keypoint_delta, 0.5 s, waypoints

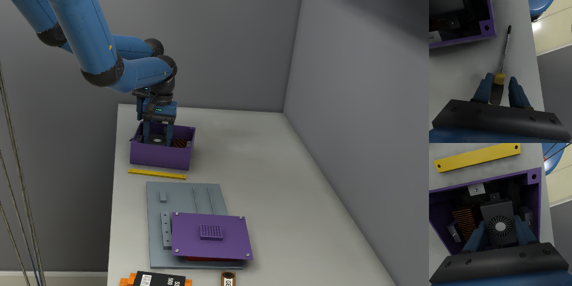R -95 688 1560, 0 100 0, -100 0 5, 57. L -144 686 1732, 0 100 0, -92 0 38, 38. Base. Camera 735, 4 40 92, 99 -11 0

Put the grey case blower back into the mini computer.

R499511500491500501510500500 L500500500 B500500500
